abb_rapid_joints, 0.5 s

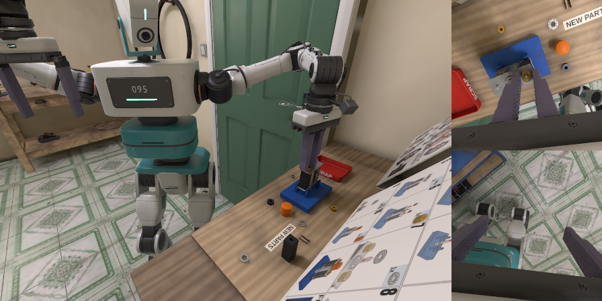R joints 132 44 -87 114 -48 105 -103, 304 -165 1158, 0 0 -100, 0 -100 0, 128. L joints 52 115 -50 117 106 -87 -142, 265 512 983, 0 0 -100, 51 -86 0, 20. Torso joints 341. Camera 784 307 1309, -88 -6 -48, -5 100 -2
T_ROB_R: MoveAbsJ [132.0,43.9,-87.0,114.1,-47.8,105.0,-102.9], vmax, fine, tool0;
T_ROB_R: g_MoveTo 128.0;
T_ROB_L: MoveAbsJ [51.8,115.3,-49.5,116.8,106.0,-87.4,-142.3], vmax, fine, tool0;
T_ROB_L: g_MoveTo 20.5;
Set_torso [341.2];

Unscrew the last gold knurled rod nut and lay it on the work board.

T_ROB_L: MoveAbsJ [51.8,115.2,-49.5,116.6,106.1,-87.4,-142.2], vmax, fine, tool0;
T_ROB_L: g_MoveTo 0.5;
